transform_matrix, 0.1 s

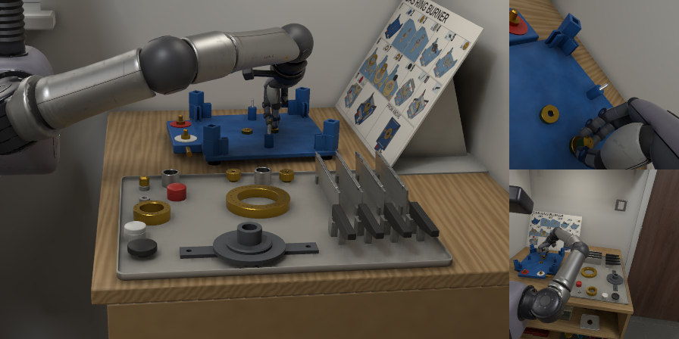R 538 54 44, 0 0 -100, -5 100 0, 7, tips 12 29 104, 21 49 105, 5 48 105, -9 36 47. Base. Camera 290 -1520 549, 12 93 -36, 99 -13 2
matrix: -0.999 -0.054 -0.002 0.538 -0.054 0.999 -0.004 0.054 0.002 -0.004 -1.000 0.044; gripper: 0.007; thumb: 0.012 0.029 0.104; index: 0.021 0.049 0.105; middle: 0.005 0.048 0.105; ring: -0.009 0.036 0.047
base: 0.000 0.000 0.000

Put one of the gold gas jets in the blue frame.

matrix: -0.999 -0.054 -0.003 0.538 -0.054 0.999 -0.005 0.054 0.004 -0.005 -1.000 0.041; gripper: 0.000; thumb: 0.015 0.044 0.098; index: 0.018 0.038 0.101; middle: 0.005 0.043 0.102; ring: -0.008 0.035 0.047
